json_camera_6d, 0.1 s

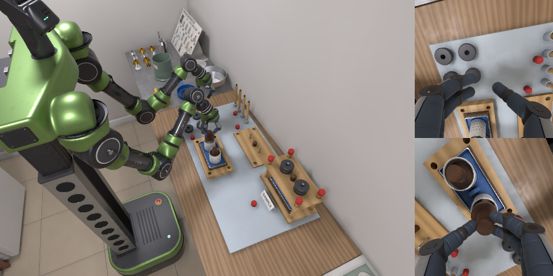R 12 -31 1230, 1 65 76, -98 -13 12, 17, tips 0 -18 145, 12 16 147, -12 17 146. L -14 -235 1381, 4 65 76, 100 -9 2, 24, tips 0 21 145, 12 -20 146, -12 -20 146. Base. Camera 1085, -4 -65 -76
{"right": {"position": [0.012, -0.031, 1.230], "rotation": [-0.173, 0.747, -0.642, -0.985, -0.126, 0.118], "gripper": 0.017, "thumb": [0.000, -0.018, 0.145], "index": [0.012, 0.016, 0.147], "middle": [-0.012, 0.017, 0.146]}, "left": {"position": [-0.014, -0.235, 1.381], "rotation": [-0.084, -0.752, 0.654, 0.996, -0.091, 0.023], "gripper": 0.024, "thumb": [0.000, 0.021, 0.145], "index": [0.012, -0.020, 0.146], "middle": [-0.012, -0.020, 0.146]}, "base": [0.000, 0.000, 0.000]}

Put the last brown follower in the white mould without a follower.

{"right": {"position": [0.012, -0.029, 1.234], "rotation": [-0.172, 0.750, -0.639, -0.985, -0.127, 0.116], "gripper": 0.002, "thumb": [0.000, -0.009, 0.142], "index": [0.012, 0.009, 0.144], "middle": [-0.012, 0.009, 0.144]}, "left": {"position": [-0.014, -0.235, 1.381], "rotation": [-0.084, -0.753, 0.653, 0.996, -0.091, 0.023], "gripper": 0.025, "thumb": [0.000, 0.022, 0.145], "index": [0.012, -0.020, 0.146], "middle": [-0.012, -0.021, 0.146]}, "base": [0.000, 0.000, 0.000]}
